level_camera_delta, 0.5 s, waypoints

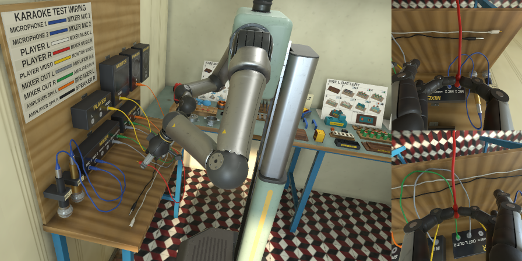R -82 697 1101, -40 92 -4, -19 -12 -97, 5, tips 0 -14 128, 23 78 146, 0 9 131, -23 77 145. L -136 640 871, -49 87 8, -25 -5 -97, 5, tips 0 14 130, 23 -77 145, 0 -9 132, -23 -77 145. Base. Camera 821, 4 48 88, 100 -9 0

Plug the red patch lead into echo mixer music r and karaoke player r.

R500500499500500500495t500508494i500499500m500488493r500500500 L500500499500500500495t500490494i500500500m500515490r500501500 B502534532
